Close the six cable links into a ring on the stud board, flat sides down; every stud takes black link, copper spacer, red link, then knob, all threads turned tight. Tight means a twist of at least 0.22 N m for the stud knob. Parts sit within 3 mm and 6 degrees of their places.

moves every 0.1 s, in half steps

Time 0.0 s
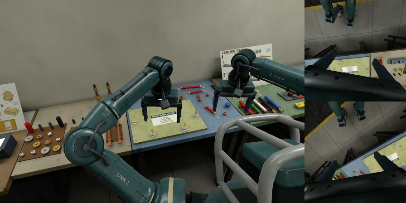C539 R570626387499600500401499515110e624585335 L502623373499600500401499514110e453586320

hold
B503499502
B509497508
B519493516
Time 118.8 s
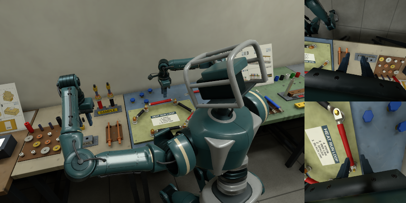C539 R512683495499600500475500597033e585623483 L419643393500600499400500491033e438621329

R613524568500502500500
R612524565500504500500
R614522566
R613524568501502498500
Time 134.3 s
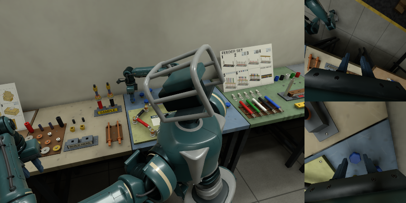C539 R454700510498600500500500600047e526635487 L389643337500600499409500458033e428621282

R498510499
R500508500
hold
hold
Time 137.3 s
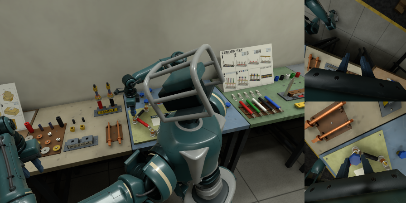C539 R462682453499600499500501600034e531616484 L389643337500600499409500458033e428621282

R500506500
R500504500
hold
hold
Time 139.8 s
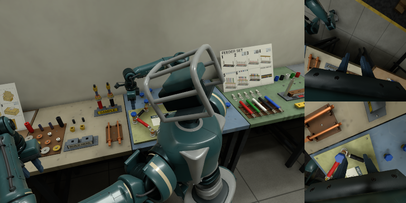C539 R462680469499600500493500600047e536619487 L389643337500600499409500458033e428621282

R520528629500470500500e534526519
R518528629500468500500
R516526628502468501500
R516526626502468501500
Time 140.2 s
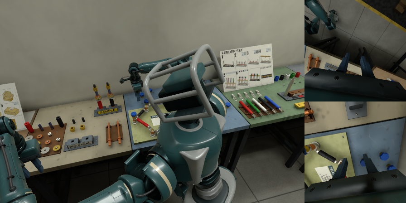C539 R466686497499600500471500596047e541625490 L389643337500600499409500458033e428621282

R518524627500470500500
R515526611500476500500
R511528587502484501500
R505528558502492501500
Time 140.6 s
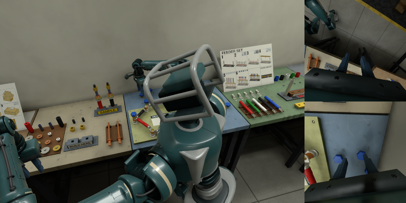C539 R469692520499600500455500589047e539632491 L389643337500600499409500458033e428621282

R503526530
R499524510
R499516502
R498510499
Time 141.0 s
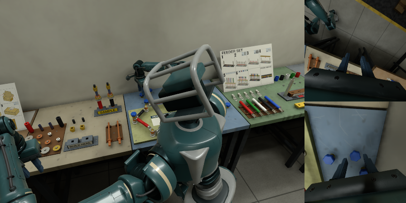C539 R470697524499600500454500589047e538634491 L389643337500600499409500458033e428621282

R500506500
R500504500
hold
hold
hold
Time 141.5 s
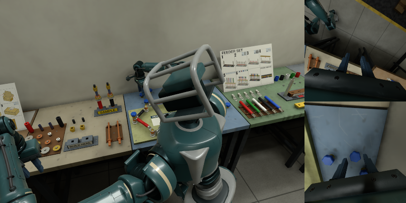C539 R470697524499600500454499589047e538635491 L389643337500600499409500458033e428621282

R498502499
R498506499500498500500
R500510500
R500510500
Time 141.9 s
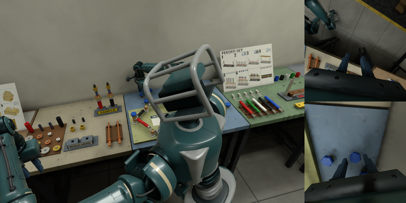C539 R470699524499600500453499588047e538635491 L389643337500600499409500458033e428621282

R500508500
R500508500
R500510500
R500510500
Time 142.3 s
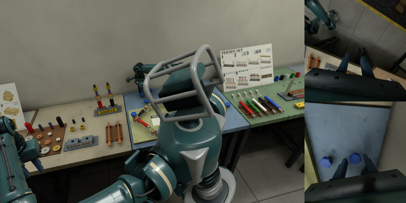C539 R470701524499600500453499588047e537636491 L389643337500600499409500458033e428621282

R500508500
hold
hold
hold
R501500498500500500475
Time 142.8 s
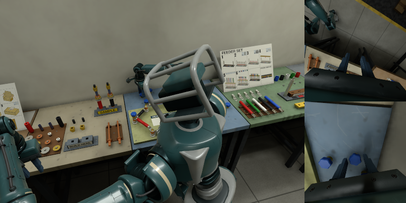C539 R470702524499600500453499588047e537637491 L389643337500600499409500458033e428621282

hold
hold
hold
hold
hold
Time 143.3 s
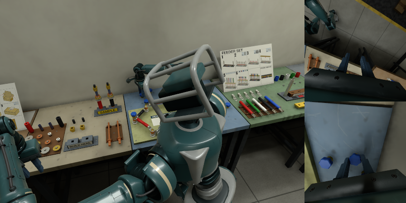C539 R470702524499600500453499588034e538637491 L389643337500600499409500458033e428621282

R502488499
R506470495
R510456474500506500500
R513454441500518500500e541464504
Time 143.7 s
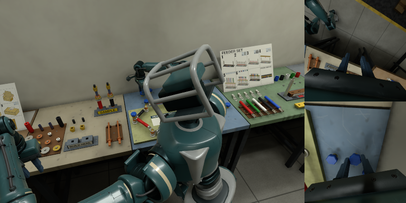C539 R471695520499600500456499590034e540634492 L389643337500600499409500458033e428621282

R518456413500530500500e549458502
R522458394498540499500
R523460384498546499500
R521460383498548499500
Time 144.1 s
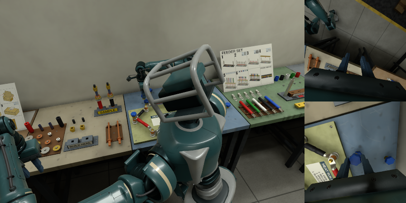C539 R476686498499600500484499599034e550626492 L389643337500600499409500458033e428621282

R519464395498542499500
R517472415498530499500
R512484441500516500500
R507496462500508500500
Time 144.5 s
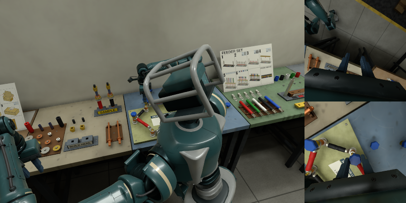C539 R479681482499600501503500600034e554622491 L389643337500600499409500458033e428621282

R502504480
R500508492
R501508498
R500506500
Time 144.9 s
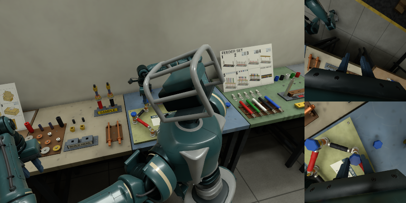C539 R479683480499600500504500600034e554622491 L389643337500600499409500458033e428621282

hold
hold
R500500500
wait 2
R500502500
R498506499
R498508499
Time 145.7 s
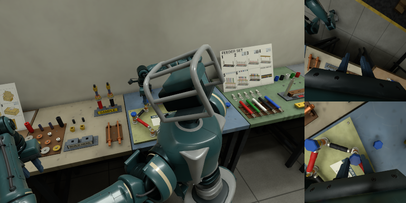C539 R479684480499600500504500600034e554623491 L389643337500600499409500458033e428621282

R500508500
R500508500
R500508500
R500506500
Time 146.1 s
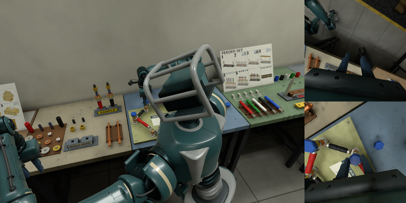C539 R479685480499600500504500600034e554623491 L389643337500600499409500458033e428621282

R500504500
hold
hold
R500500500
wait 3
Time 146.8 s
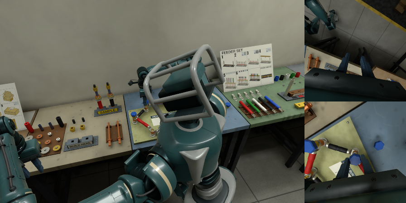C539 R479686480499600500504500600034e554624491 L389643337500600499409500458033e428621282

R500500500500500500513
hold
hold
hold
hold
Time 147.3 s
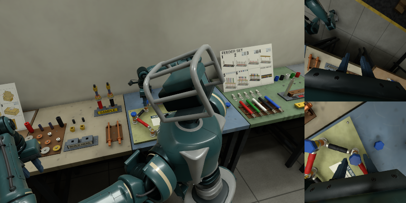C539 R479686480499600500504500600047e554624491 L389643337500600499409500458033e428621282

R499484502
R498464506500498500500
R498456527500484500500
R498462554500464500500
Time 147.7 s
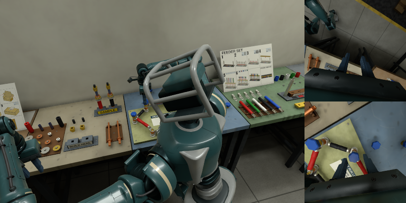C539 R478680482499600500499500600047e554622491 L389643337500600499409500458033e428621282

R500484582500442500500
R501506594501426498500
R501536580501432498500
R502560557500450500500
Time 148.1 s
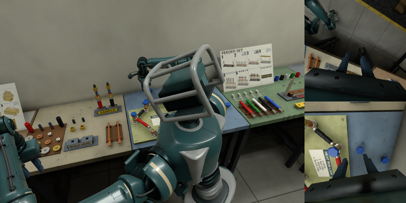C539 R479680500499600500455500589047e554626492 L389643337500600499409500458033e428621282

R502568530500472500500e498524506
R500564513e497518503
R498550501
R499536498
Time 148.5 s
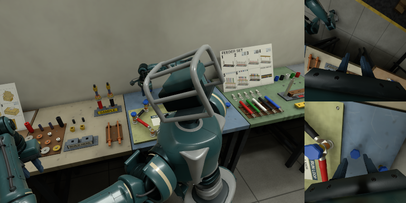C539 R479694504500600500444500583047e553631493 L389643337500600499409500458033e428621282

R501520498
R500512500
R500508500
R500506500
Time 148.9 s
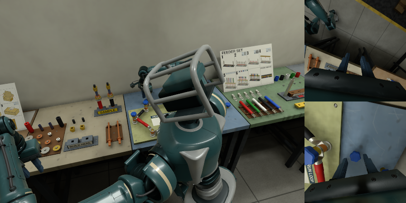C539 R479697504499600500444500583047e553632493 L389643337500600499409500458033e428621282

hold
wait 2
R500500500
R500504500500498500500
R500508500
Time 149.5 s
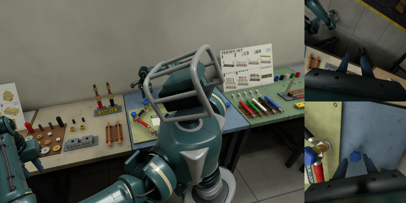C539 R479698504499600500444500583047e553632493 L389643337500600499409500458033e428621282

R500510500500498500500
R500510500
R500510500
R500510500
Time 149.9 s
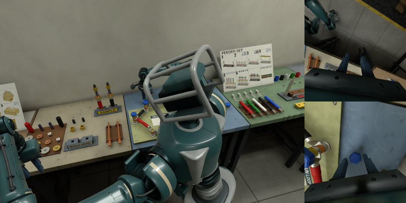C539 R479700504499600500443500582047e553633493 L389643337500600499409500458033e428621282

R500510500
R500508500
hold
hold
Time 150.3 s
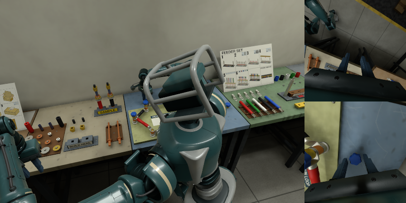C539 R479701504499600500443500582047e553634494 L389643337500600499409500458033e428621282

hold
R500500500500500500475
hold
hold
hold
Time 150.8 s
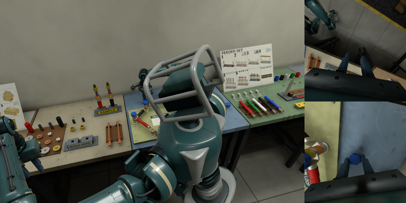C539 R479701504499600500443500582035e553634494 L389643337500600499409500458033e428621282

hold
hold
R500492500
R502472501
R502448499
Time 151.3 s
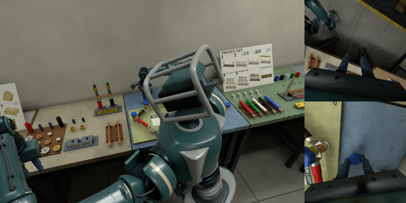C539 R479698504499600500443500582034e553633493 L389643337500600499409500458033e428621282

R504426495
R507414485
R509410469e511462493
R511420449e515462492
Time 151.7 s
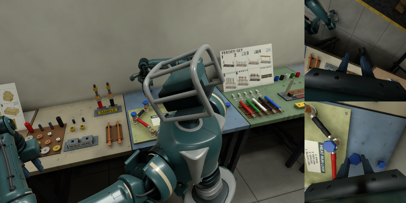C539 R480680499499600500443499582034e556627492 L389643337500600499409500458033e428621282

R513440422e515470492
R515464400e512478493
R516488386
R514506379
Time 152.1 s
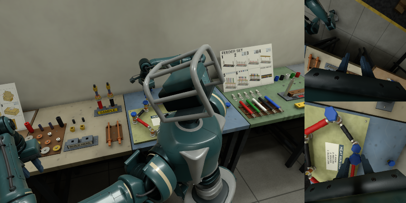C539 R484673478499600500443499582034e558621491 L389643337500600499409500458033e428621282

R512514376
R513516374
R515516375e464478489
R514516377e452474486
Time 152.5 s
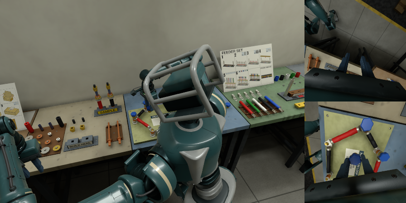C539 R487677451500600500443500582034e553618490 L389643337500600499409500458033e428621282

R512516378e443472483
R511516388e438472477
R508512411e444478477
R506510437
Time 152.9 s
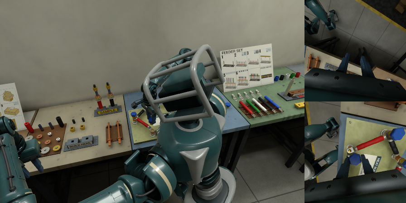C539 R489679430500600500443500582034e541612485 L389643337500600499409500458033e428621282

R503514461
R503514478
R500512492500502500500
R499510498
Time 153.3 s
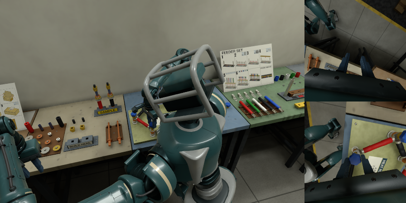C539 R490682426500600499444501583034e536612483 L389643337500600499409500458033e428621282

hold
R500504500
hold
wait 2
R500500500
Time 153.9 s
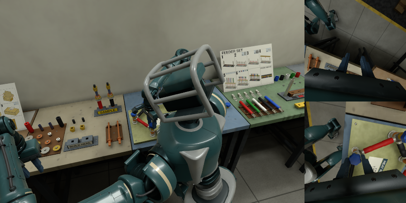C539 R489683425500600499444501583034e536612484 L389643337500600499409500458033e428621282

R500504500
R500508500
R500508500
R500508500
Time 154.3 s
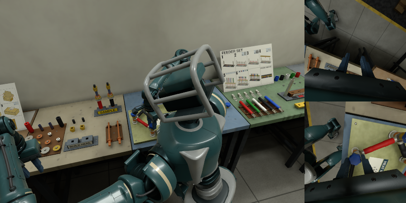C539 R489684426500600499444500583034e535613484 L389643337500600499409500458033e428621282

R500508500
R500508500
hold
hold
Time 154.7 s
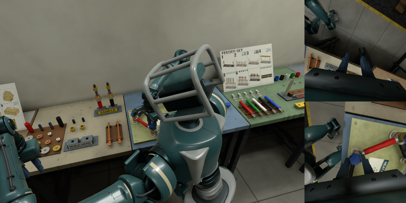C539 R489686426500600499444500583034e535614484 L389643337500600499409500458033e428621282

R500502500499500502513
hold
R500500500500500500500
hold
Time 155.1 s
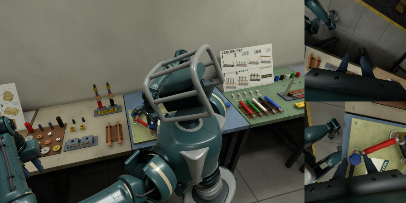C539 R490686426500600499444500583047e535614484 L389643337500600499409500458033e428621282

R496492501
R491474503
R489460516500498500500
R488460540500496500500
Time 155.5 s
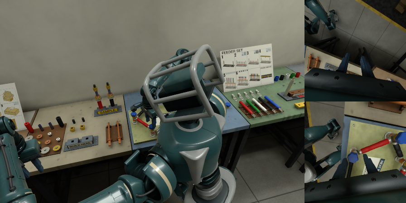C539 R488680428499600499443500582047e537612484 L389643337500600499409500458033e428621282

R490470568500490500500
R493488598500478500500
R498502616500464500500e571536528
R500506625500452500500e566536522
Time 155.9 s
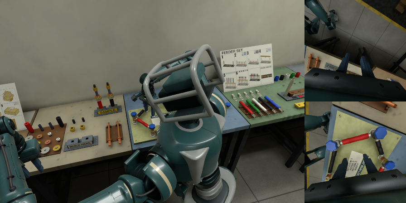C539 R486678449499600499428500570047e549618489 L389643337500600499409500458033e428621282

R500506625502446499500
R500506625502444499500
R498506625500444500500
R497504627500444500500
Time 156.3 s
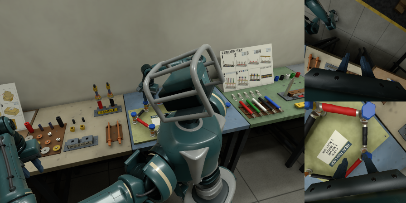C539 R486679476499600499407500536047e560625492 L389643337500600499409500458033e428621282

R497504627502444501500
R498506625502444501500e506510502
R498506625502444501500
R495504626502444501500
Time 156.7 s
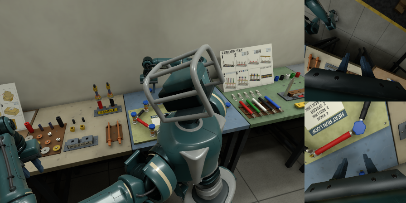C539 R486680503499600499400499496047e562629493 L389643337500600499409500458033e428621282

R495506626502444501500
R495506626502450501500
R496512618502458501500
R495530599502472501500
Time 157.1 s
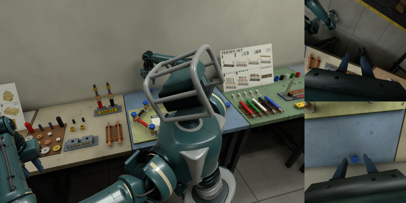C539 R486682529499600499407499463047e554631493 L389643337500600499409500458033e428621282

R495550574502484501500
R493558544
R494556519
R496542505
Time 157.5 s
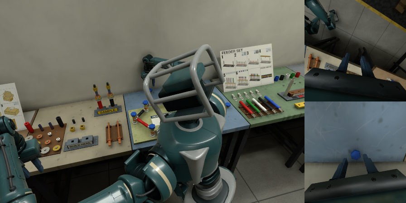C539 R486694537499600500409499459047e547637493 L389643337500600499409500458033e428621282

R498526501
R498516499
R498510499
R500506500
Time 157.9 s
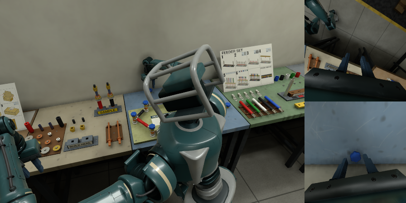C539 R485697537499600500409499459047e547638494 L389643337500600499409500458033e428621282

R500504500
hold
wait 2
R500502500
R500504500
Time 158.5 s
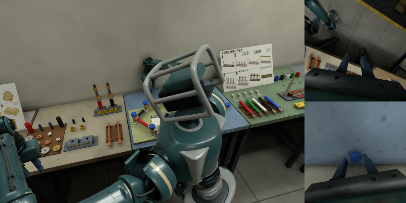C539 R485698537499600500409499459047e547639494 L389643337500600499409500458033e428621282

R500508500500502500500
R500510500
R500510500500502500500
R500508500500502500500
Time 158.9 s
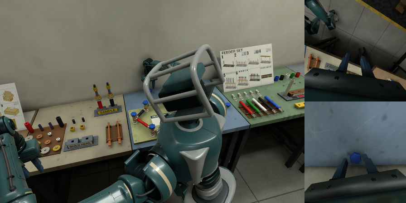C539 R485700537499600500408499460047e547640494 L389643337500600499409500458033e428621282

R500508500
R500510500
R500508500
R500504500
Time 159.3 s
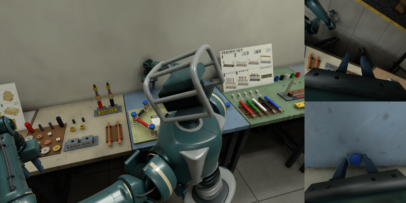C539 R485701537499600500408499461047e547640494 L389643337500600499409500458033e428621282

hold
hold
R500500500500500500475
hold
hold
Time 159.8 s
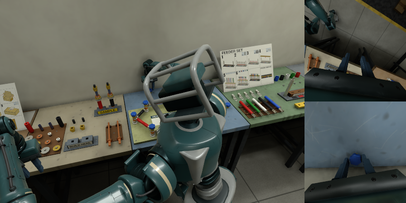C539 R485701537499600500408499461035e547640494 L389643337500600499409500458033e428621282

hold
hold
hold
R502492501
R506474500
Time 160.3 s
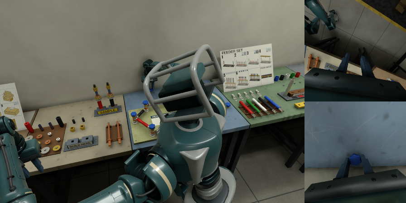C539 R486701537499600500408499461034e547640494 L389643337500600499409500458033e428621282

R520458489500504500500
R543454463500512500500e568470504
R565458438500524500500
R579462417500536500500
